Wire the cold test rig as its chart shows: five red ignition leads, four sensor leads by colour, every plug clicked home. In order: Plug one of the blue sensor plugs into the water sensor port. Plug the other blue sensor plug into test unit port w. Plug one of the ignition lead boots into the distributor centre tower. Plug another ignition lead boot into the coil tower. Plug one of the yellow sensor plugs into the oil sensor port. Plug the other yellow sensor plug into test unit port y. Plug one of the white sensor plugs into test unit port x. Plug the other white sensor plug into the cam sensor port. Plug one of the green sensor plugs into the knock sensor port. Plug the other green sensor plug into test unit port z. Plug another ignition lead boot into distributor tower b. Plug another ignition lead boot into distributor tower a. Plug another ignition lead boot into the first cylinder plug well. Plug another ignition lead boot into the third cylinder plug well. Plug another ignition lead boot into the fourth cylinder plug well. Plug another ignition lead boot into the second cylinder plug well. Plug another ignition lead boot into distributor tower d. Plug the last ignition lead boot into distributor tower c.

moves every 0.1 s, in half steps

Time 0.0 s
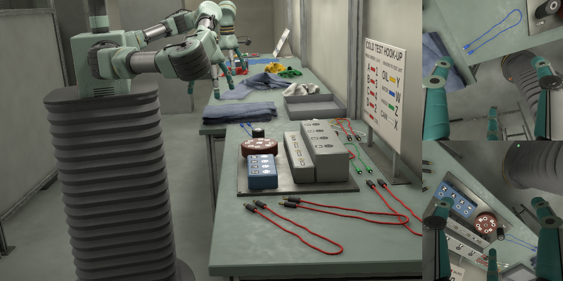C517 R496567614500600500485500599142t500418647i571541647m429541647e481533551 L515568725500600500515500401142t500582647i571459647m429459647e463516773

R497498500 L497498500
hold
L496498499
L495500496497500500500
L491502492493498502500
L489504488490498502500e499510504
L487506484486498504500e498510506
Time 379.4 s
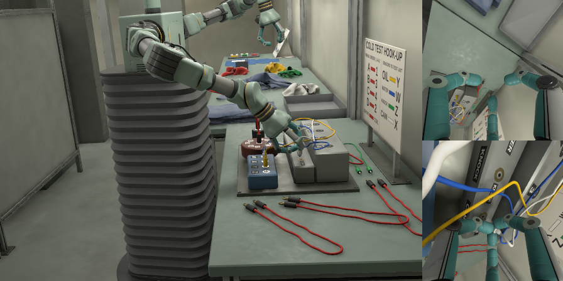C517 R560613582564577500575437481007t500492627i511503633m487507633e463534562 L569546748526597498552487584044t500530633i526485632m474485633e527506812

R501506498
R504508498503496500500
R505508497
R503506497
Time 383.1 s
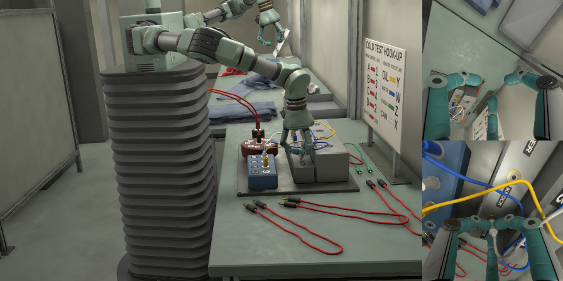C517 R561617581507600499598493483008t500489632i511504632m488506631e493527578 L569546749526597498552487584044t500530633i526485632m474485633e527506812

R494502500t500518485
R494504500
R494510500
R494516500
R497520500
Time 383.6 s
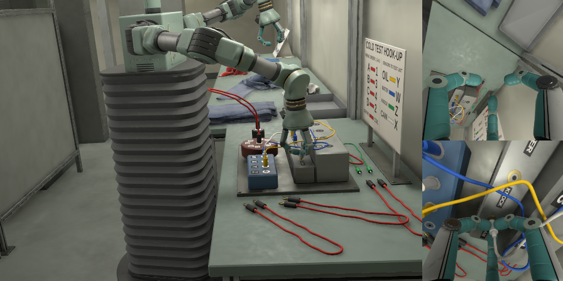C517 R561617581507600499598492483008t500489632i511505632m488506631e493527578 L569546749526597498552487584044t500530633i526485632m474485633e527506812

R497522500
R494522500
R494520500
hold
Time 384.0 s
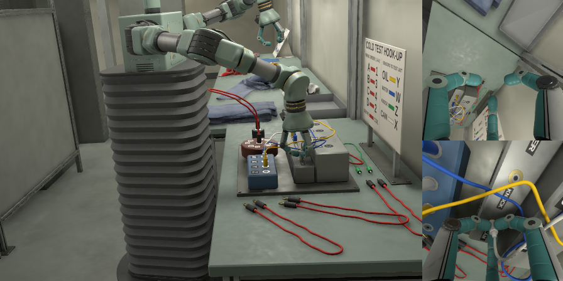C517 R561618581508600499598492483008t500489632i511505632m488507631e493528578 L569546749526597498552487584044t500530633i526485632m474485633e527506812

R496516499
R496510499
R496502499
R496498499
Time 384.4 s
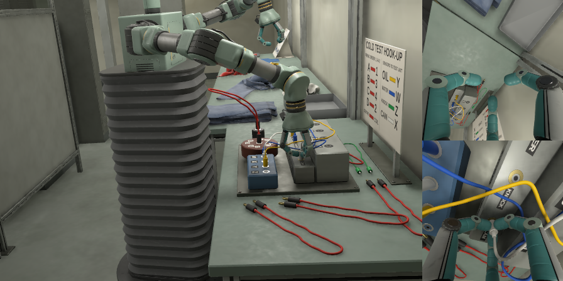C517 R561618581508600499598492483008t500489632i511504632m488506631e493528578 L569546749526597498552487584044t500530633i526485632m474485633e527506812

R497496500
hold
hold
hold
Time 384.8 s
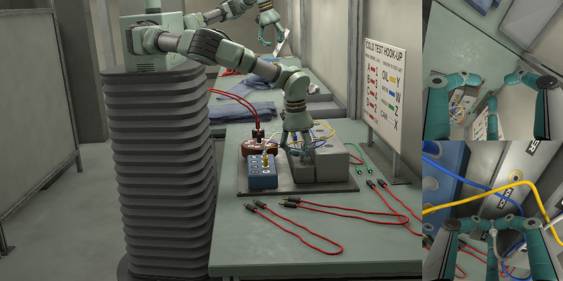C517 R561618581507600499598493483008t500489632i511504632m488506631e493528578 L569546748526597498552487584044t500530633i526485632m474485633e527506812

R497496500t500516487i476488478m522488481
Rt500508493i486494489m513493491
Rt500497499i499501498m502500499
Rt500494500i504504500m497502501
Rt500493501i505506500m496503501
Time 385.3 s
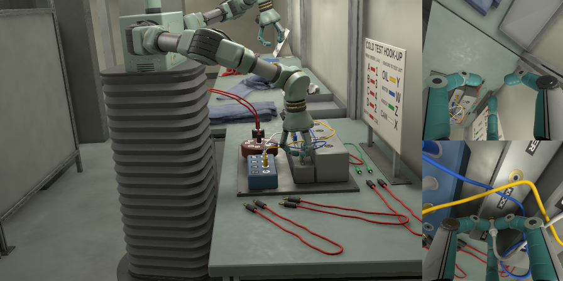C517 R561618581507600499598493483010t500488632i512504632m487506631e493528578 L569546749526597498552487584044t500530633i526485632m474485633e527506812

R496496502i504506500m497503501
Rt500498501
Ri502503501m500500501
R499490502t500499500i503503501m499500500
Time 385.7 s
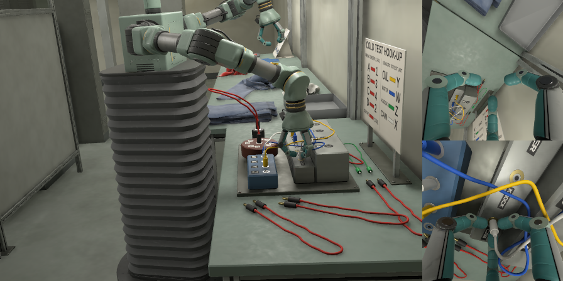C517 R561618581507600499598493483021t500482633i516509632m484509633e493528578 L569546748526597498552487584044t500530633i526485632m474485633e527506812

R497476503i503503501
R496456502
R493432502
R492408501499498502500i500500501
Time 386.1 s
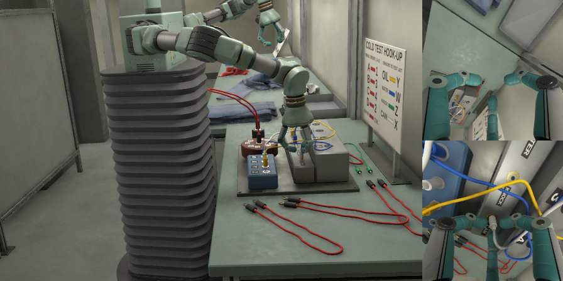C517 R561613581507600499598493483024t500481633i518512633m484509633e492525577 L569546748526597498552487584044t500530633i526485632m474485633e527506812

R492380504i499498500
R493360505498494499500i498498500e482424493
R491350508498490499500e480416496
R487348512497486497500
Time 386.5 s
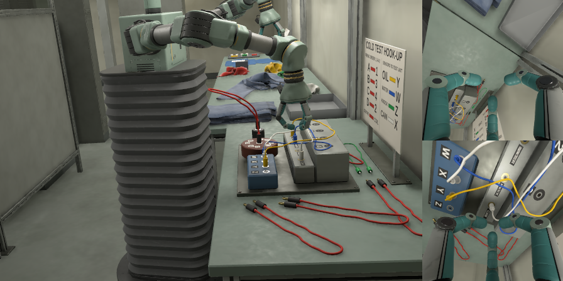C517 R560593582508600498599492485023t500481633i517510633m483509633e488513574 L569546748526597498552487584044t500530633i526485632m474485633e527506812

R483350517497482497500
R479352522497480497500
R475354526495476496500
R470358532494472498500
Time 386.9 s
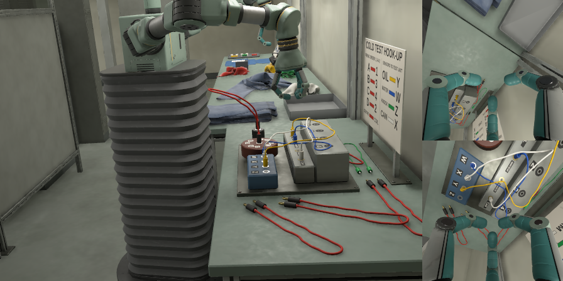C517 R557569585510599497599490496022t500481633i517510633m483509633e482500573 L569546749526597498552487584044t500530633i526485632m474485633e527506812

R462364539493468496500
R456374546491464495500
R448388555490458494500
R443408561487452494500
